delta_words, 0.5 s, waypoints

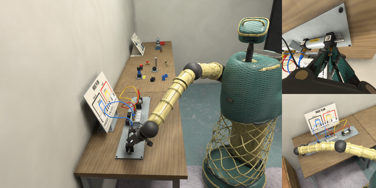R -121 814 958, -50 72 49, -71 -1 -70, 11. Base. Camera 1793, -4 46 89, 100 8 0

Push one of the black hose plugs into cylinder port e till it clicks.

R up 2 tipaway 0 close 11
